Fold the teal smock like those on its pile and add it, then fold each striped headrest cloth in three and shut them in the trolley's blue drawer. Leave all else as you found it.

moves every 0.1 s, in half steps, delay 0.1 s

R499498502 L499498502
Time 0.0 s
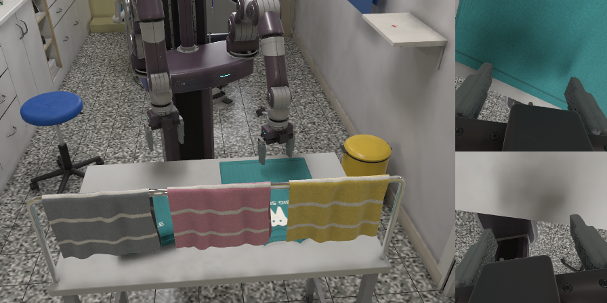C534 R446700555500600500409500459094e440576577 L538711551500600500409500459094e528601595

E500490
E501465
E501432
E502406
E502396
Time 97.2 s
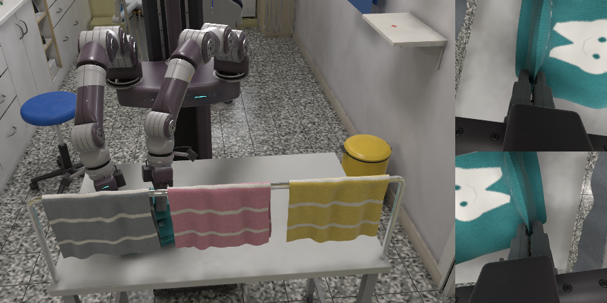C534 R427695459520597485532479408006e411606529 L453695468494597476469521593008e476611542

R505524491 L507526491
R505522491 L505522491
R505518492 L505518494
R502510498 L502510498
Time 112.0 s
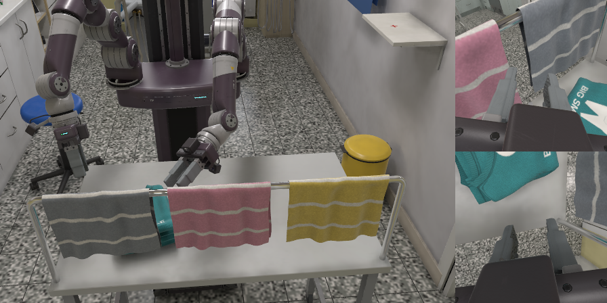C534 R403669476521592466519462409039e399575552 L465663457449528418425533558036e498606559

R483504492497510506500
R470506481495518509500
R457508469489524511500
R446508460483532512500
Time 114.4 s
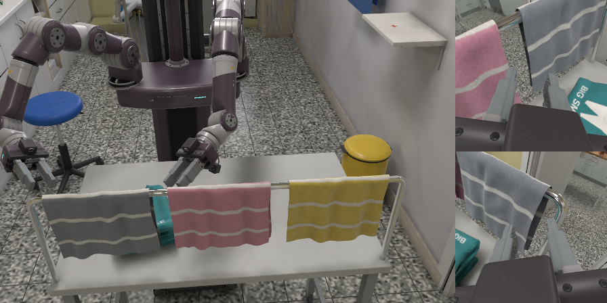C534 R385660454564525428436466431039e372599541 L465663457449528419425533558036e498606559

R486506515
R497500508502500500500
hold
hold
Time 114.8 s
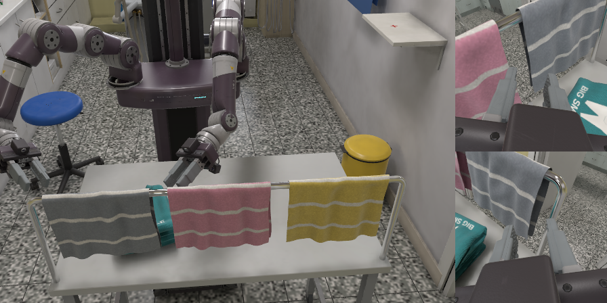C534 R383661456565527429436468430039e371599542 L465663457449528418425533558036e498606559

R509502495500500496500 L498500500500500504500
R515506490501500492500 L492504495499500508500
R522510484501500492500 L489508491499500510500
R526512481501500492500 L487510488499500510500
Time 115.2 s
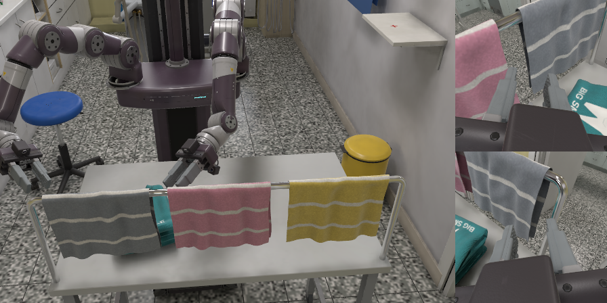C534 R385663453566525429435471430039e371602540 L464665456448525418424529558036e497608558

R531514477501500490500 L485510488499500510500
R533514478499500490500 L485510486499500510500
R533514478499500492500 L484508484499500510500
R531514475501502492500 L484510484499500510500
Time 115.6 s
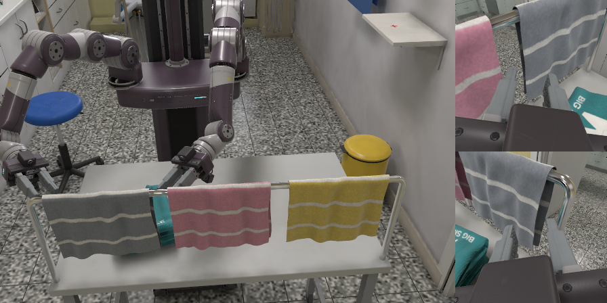C534 R391666449568521429434475429039e374608536 L460667452446521418422525558036e496613554

R531512477501500490500 L484508484499500510500
R527508479499500490500 L486508484499500508500
R524504481 L486504482
R524504481 L486504482500500502500
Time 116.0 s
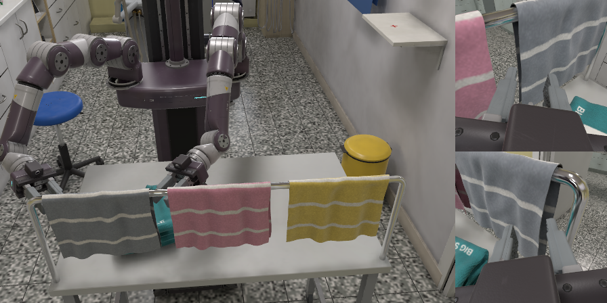C534 R398669442569516429432480429039e377614532 L456669447445518419421520558036e494619551

R524504481 L484502480
R522502480 L486502478
R518502484 L488500481
R515500490 L489500487
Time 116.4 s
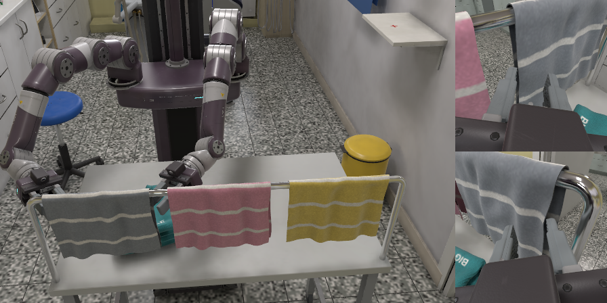C534 R402671438569517429432480429039e380617530 L453670442445517419421520558036e492623548

R509496495 L494500495
hold
hold
R502498504
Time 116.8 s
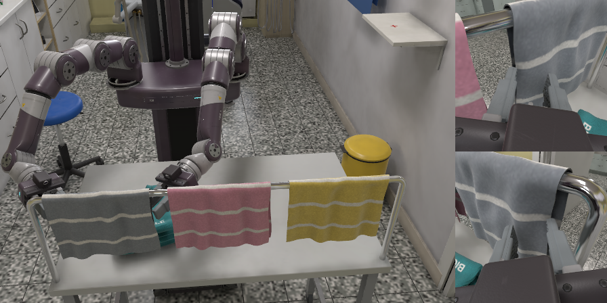C534 R403670437569516429432480429039e381618530 L452670441445517418421520558036e492624547

hold
hold
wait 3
R500496504500502500500 L504496504
R493496509500506498500 L511496509500500504500
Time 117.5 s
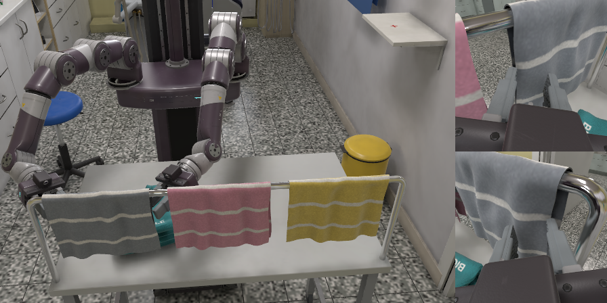C534 R403670437568516429432480430039e381617530 L452670441445517418421520558036e492624547

R484496514499510494500 L520494518499500506500
R482496518497512494500 L524492521499500508500
R484498516497512494500 L520492518499500508500
R491496509498508496500 L513494512
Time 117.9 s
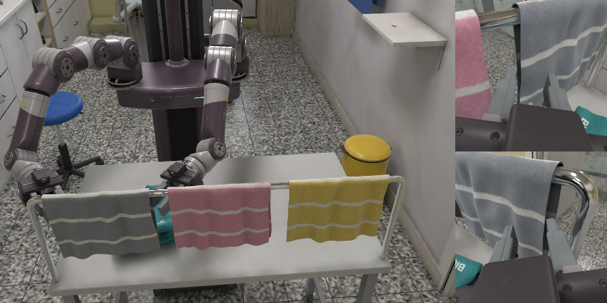C534 R399670440563512423425482436039e379614531 L456669445444514418420516558036e494622549

R498498504
L502498502
hold
R507498495 L498498496
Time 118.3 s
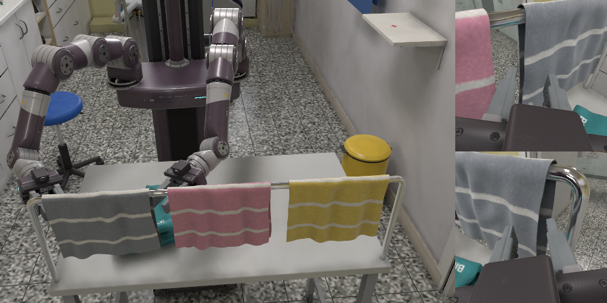C534 R398670440562512423424483437039e379614531 L456669445444514418420516558036e494621549

R511498489 L493500489
R516500486 L488502485
R518502484 L486502484
R519500490 L485500488
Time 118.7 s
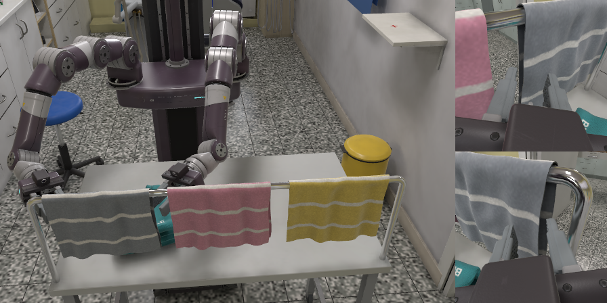C534 R401671437562512423425483437039e381616530 L454670442444514418420516558036e493624547

R518498498 L486498496
R518496502 L488496501
R516496504 L490496501
L494498501
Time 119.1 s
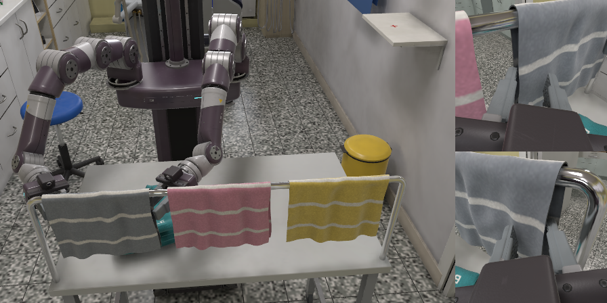C534 R404671436562512423424483437039e383616529 L451670441444514418420516558036e491626546

R504498502
hold
hold
hold
